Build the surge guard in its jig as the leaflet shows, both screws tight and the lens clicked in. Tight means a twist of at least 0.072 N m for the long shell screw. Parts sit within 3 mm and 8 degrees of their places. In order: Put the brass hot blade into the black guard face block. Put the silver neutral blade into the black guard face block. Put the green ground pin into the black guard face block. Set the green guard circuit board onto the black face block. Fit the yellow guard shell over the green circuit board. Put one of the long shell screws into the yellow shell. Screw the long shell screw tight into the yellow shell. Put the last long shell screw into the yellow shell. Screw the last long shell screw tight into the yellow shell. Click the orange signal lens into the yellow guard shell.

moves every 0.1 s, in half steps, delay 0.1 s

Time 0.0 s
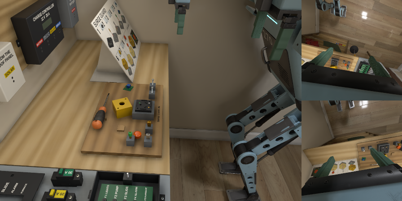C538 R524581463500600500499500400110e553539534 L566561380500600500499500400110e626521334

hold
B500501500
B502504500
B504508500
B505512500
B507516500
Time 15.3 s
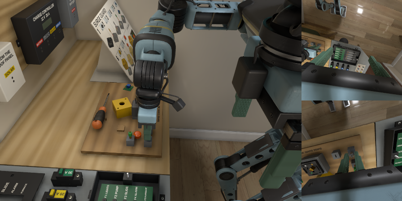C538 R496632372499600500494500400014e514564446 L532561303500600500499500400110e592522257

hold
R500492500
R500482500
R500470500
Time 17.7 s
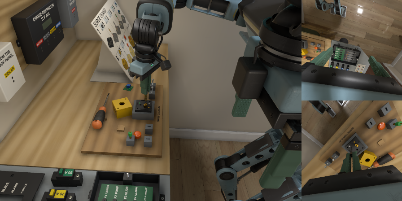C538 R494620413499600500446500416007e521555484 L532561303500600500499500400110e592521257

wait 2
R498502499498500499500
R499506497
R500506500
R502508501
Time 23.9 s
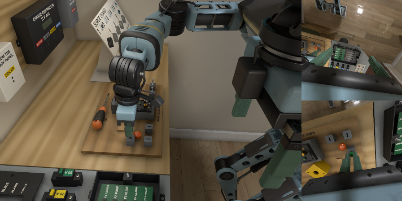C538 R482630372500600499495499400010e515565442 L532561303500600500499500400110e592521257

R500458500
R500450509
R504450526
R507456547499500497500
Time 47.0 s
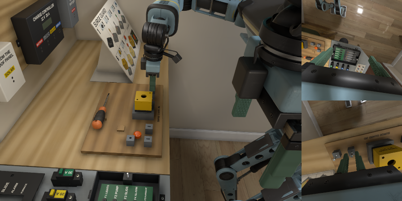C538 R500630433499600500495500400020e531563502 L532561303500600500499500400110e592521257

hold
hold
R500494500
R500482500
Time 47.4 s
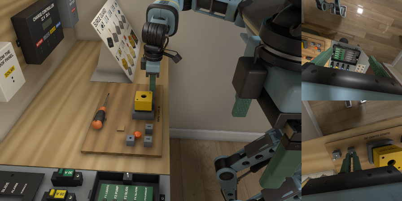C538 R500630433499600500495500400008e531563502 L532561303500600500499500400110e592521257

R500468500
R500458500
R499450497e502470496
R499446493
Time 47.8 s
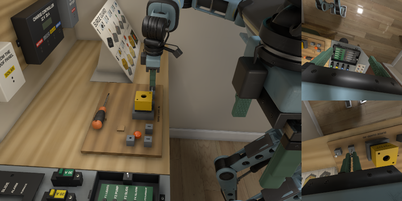C538 R500624433499600500495500400008e531560503 L532561303500600500499500400110e592521257

R497440481
R496440465
R492446450
R491456437
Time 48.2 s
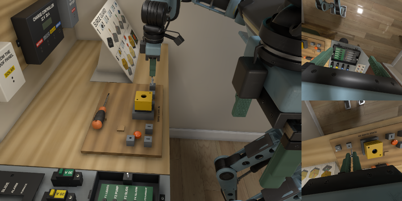C538 R499611428499600500495500400008e530553499 L532561303500600500499500400110e592521257

R493476438e473480444
R494498451e480486456
R496512470500500500500e486500472
R499518488
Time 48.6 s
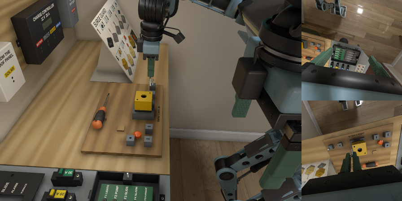C538 R498605416499600500495500400008e524549488 L532561303500600500499500400110e592521257

R501518498
R500512500
R500506500
hold
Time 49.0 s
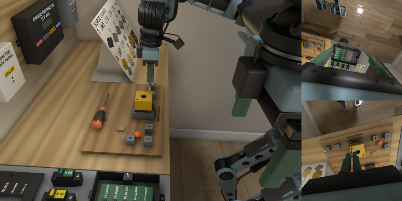C538 R498609414499600500495500400008e523550487 L532561303500600500499500400110e592522257

hold
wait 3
R500502500
R500506500
R500508500
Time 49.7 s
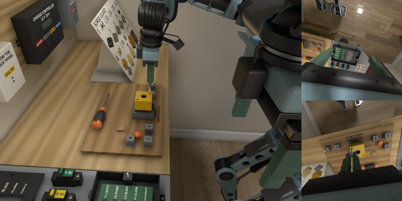C538 R498609414499600500495500400008e523551487 L532561303500600500499500400110e592522257

R500508500
R500508500
R500508500
R500510500
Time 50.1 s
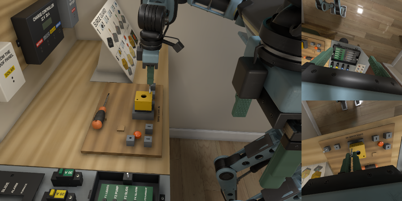C538 R498611414499600500495500400008e523552487 L532561303500600500499500400110e592522257

R500512500
R500510500
R500510500
R500510500
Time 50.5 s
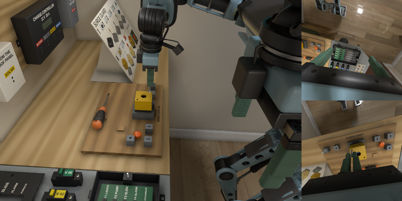C538 R498613414499600500495500400008e523553487 L532561303500600500499500400110e592522257

R500510500
R500510500
R500510500
R500510500
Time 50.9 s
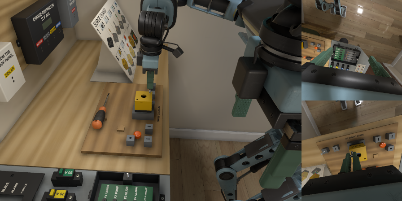C538 R498616414499600500495500400008e523554487 L532561303500600500499500400110e592522257

R500512500
R500512500
R500510500
R500510500
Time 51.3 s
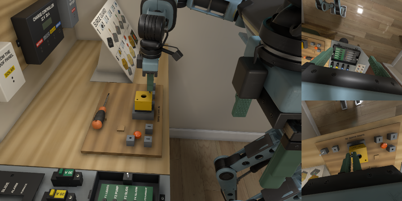C538 R498618414499600500495500400008e522555487 L532561303500600500499500400110e592522257

R500510500
R500510500
R500510500
R500510500
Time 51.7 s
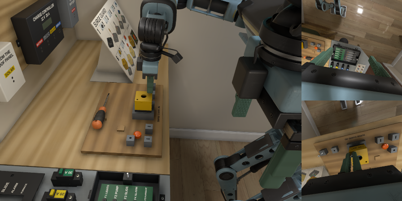C538 R498620414499600500495500400008e522557487 L532561303500600500499500400110e592522257

R500512500
R499510502
hold
hold
R500504500500548500500
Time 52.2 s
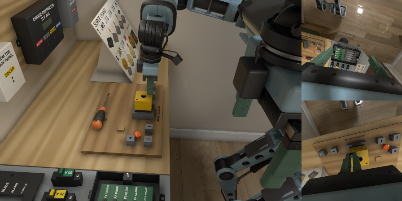C538 R498622414499600500495500400008e522558487 L532561303500600500499500400110e592522257

R500502500500594500500e500490496
R500500500500610500500
R499500502500612500500
R499500502499612502500
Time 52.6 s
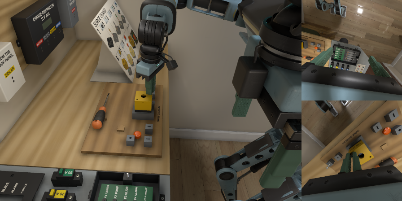C538 R498622414500600500442500418008e522556486 L532561303500600500499500400110e592521257

R500500500499612502500e501490498
R500500500500612500500
R500500500500612500500
R500500500500612500500e500486500
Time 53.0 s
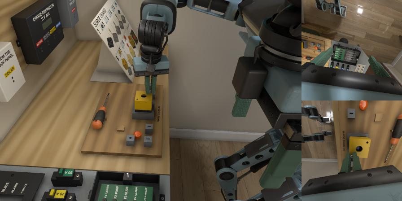C538 R498622414500600500401500490008e522555486 L532561303500600500499500400110e592521257

R502500501500612500500
R502500501500612500500
R500500500502612501500
R500500500500612500500e501486494
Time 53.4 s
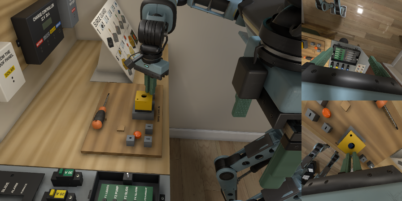C538 R498622414499600500427500569008e522553486 L532561303500600500499500400110e592521257

R500500500500612500500
R500500500500610500500
R500500500502610501500
R500502500500612500500e502486496
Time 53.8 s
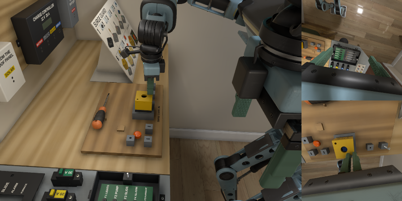C538 R498622414500600500503500600008e523551485 L532561303500600500499500400110e592521257

R500502500500612500500
R500500500502612501500
R500500500502612501500
R500500500499612502500e501484492
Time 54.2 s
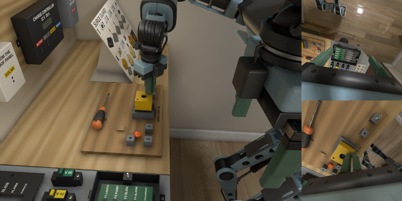C538 R498622414500600500578500563008e523548485 L532561303500600500499500400110e592521257

R500500500499604502500
R500500500500564500500
hold
hold
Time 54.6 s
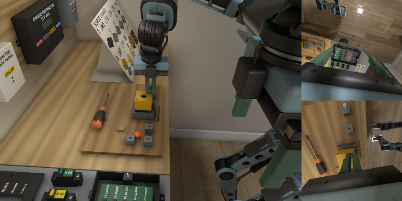C538 R498622414500600500600500498008e523545484 L532561303500600500499500400110e592521257

hold
R500500500500450500510
R500500500500402500508
R500502500500386500500e498512504
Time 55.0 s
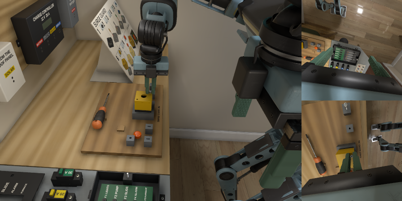C538 R498622414500600500599500512016e523546484 L532561303500600500499500400110e592521257

R500500500500382500500
R501500498500382500500
R500500500500382500500e499508502
R500500500500384500500
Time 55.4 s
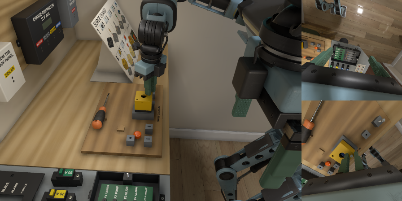C538 R498622414499600500554500584016e523549485 L532561303500600500499500400110e592522257

R500500500501388498500
R500500500501388498500
R500500500500388500500e499506502
R500500500500388500500
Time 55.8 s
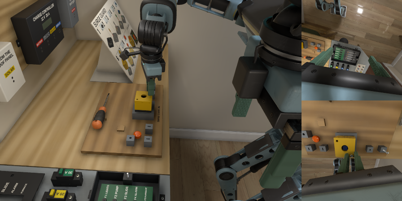C538 R498622414500600500470500595016e522552485 L532561303500600500499500400110e592522257

R500500500500388500500
R500502500500388500500
R500500500500388500500e499508502
R500500500501388498500
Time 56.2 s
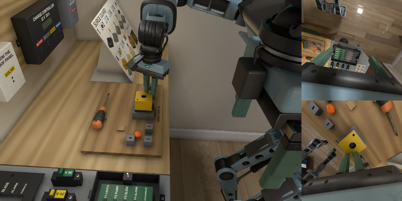C538 R498622414499600500408499540016e522554486 L532561303500600500499500400110e592521257

R500500500501388498500
R500500500500388500500e500502500
R500500500500388500500
R500500500500388500500
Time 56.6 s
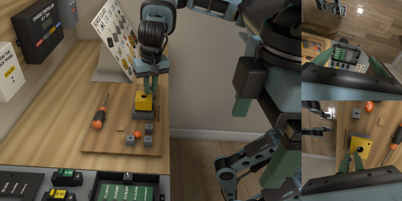C538 R498622414499600500410500457016e522555486 L532561303500600500499500400110e592521257

R500502500501388498500
R500500500501388498500e499506502
R500500500500388500500
R500498500500388500500e501502503
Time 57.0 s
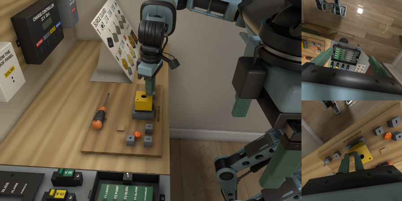C538 R498622414499600500474500404016e522557487 L532561303500600500499500400110e592522257

R500500500501388498500
R500502500501388498500
R500502500500388500500
R500500500500396500500e500500500
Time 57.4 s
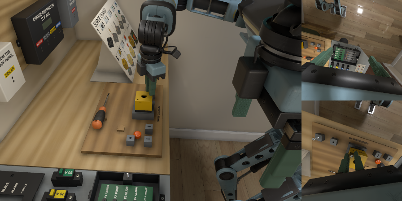C538 R498622414500600500556500417016e522559487 L532561303500600500499500400110e592521257

R500500500500436500500
R500498500500478500500
R500500500
hold
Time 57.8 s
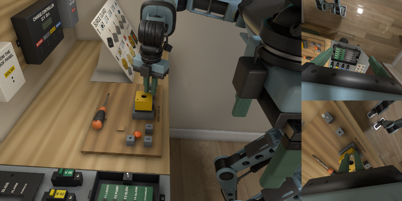C538 R498622414500600500589500454016e522559487 L532561303500600500499500400110e592521257

R500500500500508500484
R500500500500548500500
R500500500500590500500
R500500500500608500500e501490498
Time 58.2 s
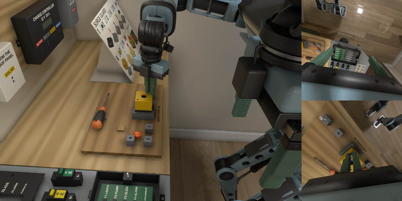C538 R498622414500600500580500441008e522559487 L532561303500600500499500400110e592521257

R500500500500612500500
R500500500499612502500
R500500500499612502500
R500500500500612500500e499494497
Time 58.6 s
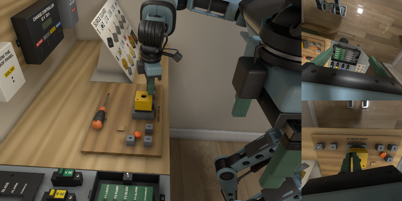C538 R498622414499600500509500400008e522558487 L532561303500600500499500400110e592521257

R500500500500612500500
R500500500500612500500e501488498
R500500500500612500500
R500500500500612500500
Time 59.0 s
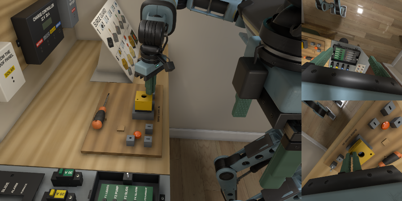C538 R498622414500600500431500428008e522556487 L532561303500600500499500400110e592521257

R500500500499612502500
R500500500502612501500e501486498
R500500500500612500500
R500500500499612502500
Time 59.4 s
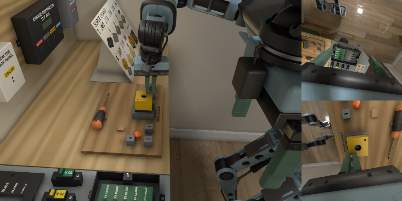C538 R498622414500600500400500504008e522554486 L532561303500600500499500400110e592521257

R499500502500612500500
R500500500500612500500e500490496
R500500500502612501500
R500500500502612501500
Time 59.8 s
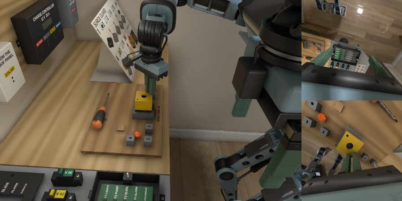C538 R498622414500600500438500578008e522553486 L532561303500600500499500400110e592521257

R500500500499612502500e503488499
R500500500499612502500
R500498500500614500500
R500498500500616500500e501486494
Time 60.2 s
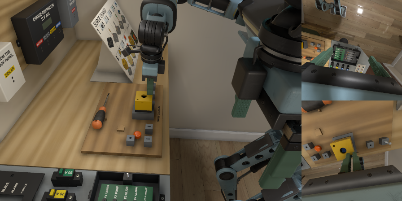C538 R498622414499600500518500598008e523551485 L532561303500600500499500400110e592522257

R500500500500618500500
R500500500500618500500e501482492
R500498500500618500500
R500498500500610500500
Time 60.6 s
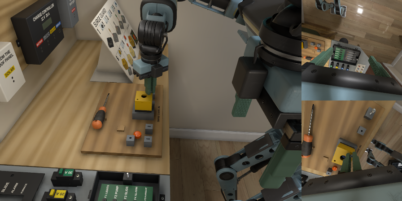C538 R498622414500600500588500547008e523547484 L532561303500600500499500400110e592521257

R500498500500568500500
hold
hold
hold
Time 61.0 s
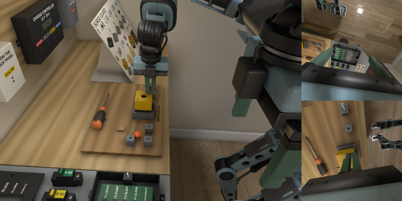C538 R498622414500600500600500497008e523546484 L532561303500600500499500400110e592521257

R500500500500452500510
R500500500500402500508
R500500500500384500500e500506504
R500500500500382500500
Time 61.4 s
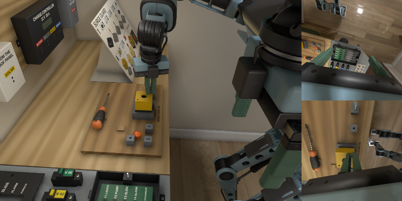C538 R498622414500600500595500533008e523548484 L532561303500600500499500400110e592521257

R500498500500382500500
R500498500500382500500
R500500500500384500500e498512504
R500502500500386500500
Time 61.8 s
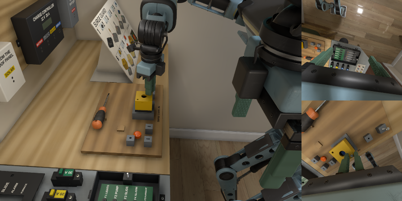C538 R498622414499600500533500594016e523550485 L532561303500600500499500400110e592522257

R500500500500388500500
R502502501501388498500e498510504
R500500500501388498500
R500500500500388500500
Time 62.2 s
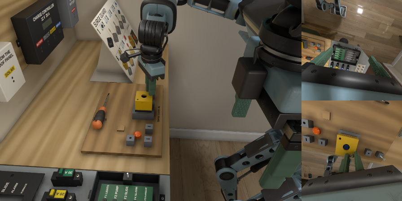C538 R498622414500600500450500587016e522553486 L532561303500600500499500400110e592521257

R500500500500388500500e499504502
R500500500500388500500
R501500498500388500500
R500500500501388498500
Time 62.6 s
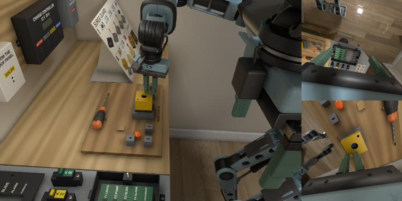C538 R498622414499600500402499519016e522554486 L532561303500600500499500400110e592522257

R500500500501388498500e499506502
R500500500500388500500
R500500500500388500500e501502503
R500498500500388500500
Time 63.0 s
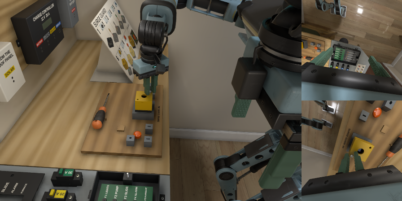C538 R498622414499600500421500438016e522556487 L532561303500600500499500400110e592522257

R500500500501388498500
R500504500501388498500
R498500499500388500500e500500500
R500500500500388500500
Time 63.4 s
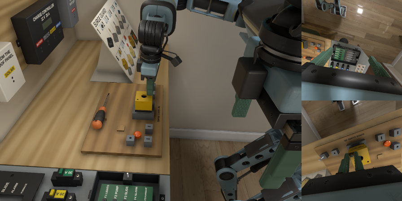C538 R498622414500600500495500400016e522558487 L532561303500600500499500400110e592521257

R500498500500388500500
R500500500501388498500
R500500500501396498500
R500500500500436500500
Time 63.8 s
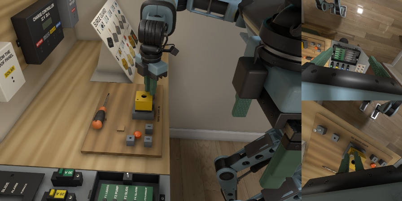C538 R498622414500600500572500431016e522559487 L532561303500600500499500400110e592521257

R500500500499478502500
R500500500500496500500
hold
hold
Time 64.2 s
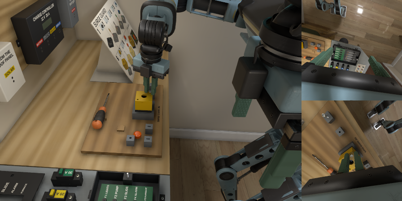C538 R498622414500600500589500454016e522560487 L532561303500600500499500400110e592521257

R500500500500548500484e501488498
R500500500500596500500
R500500500499612502500
R500502500500612500500
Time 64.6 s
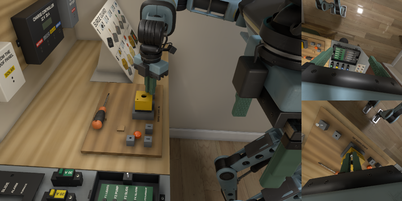C538 R498622414500600500567500426008e522558487 L532561303500600500499500400110e592521257

R500500500500612500500e499492497
R500500500500612500500
R500500500500612500500
R500500500502612501500e500490496
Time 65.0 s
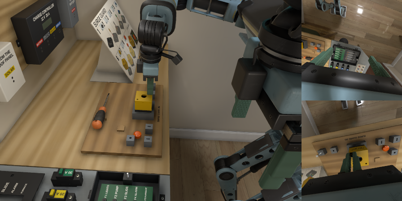C538 R498622414500600500488500401008e522558487 L532561303500600500499500400110e592522257

R500500500501612503500
R500500500499612502500
R502500501498612499500e502490501
R500500500500612500500
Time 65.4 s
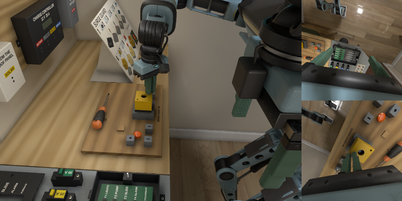C538 R498622414499600500417500444008e522556487 L532561303500600500499500400110e592521257

R500500500500612500500
R500500500499612502500
R500500500499612502500e501488498
R500500500500612500500
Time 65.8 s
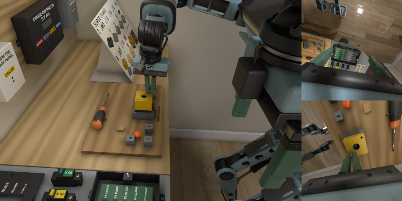C538 R498622414500600500403500526008e522555486 L532561303500600500499500400110e592521257

R500500500500612500500
R500500500502612501500
R500500500502612501500e502484496
R500500500499612502500
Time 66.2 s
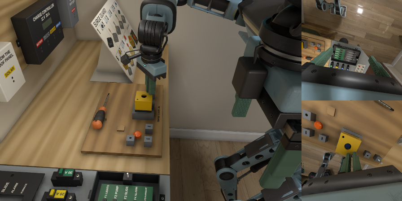C538 R498622414500600500456500590008e522553486 L532561303500600500499500400110e592521257

R500500500499612502500
R499500502500612500500e502486496
R499500502500612500500
R500500500500614500500
